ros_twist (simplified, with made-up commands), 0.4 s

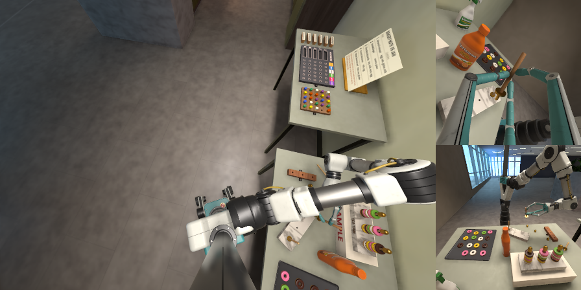R -109 -504 262, -85 47 -22, 41 87 28, 18, tips 0 -4 198, 16 14 200, -16 15 200. Base. Camera 127 -27 1039, 35 -10 -93, -29 -96 -1

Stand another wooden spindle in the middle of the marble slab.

twist: {linear: {x: -0.038, y: 0.051, z: -0.124}, angular: {x: -0.10, y: 0.30, z: -0.06}}
gripper: {position: 0.003}
thumb: {thumb_x: 0.000, thumb_y: 0.000, thumb_z: 0.000}
index: {index_x: 0.000, index_y: 0.000, index_z: 0.000}
middle: {middle_x: 0.000, middle_y: 0.000, middle_z: 0.000}
cmd_vel: {linear: {x: 0.000, y: 0.000}, angular: {z: 0.000}}
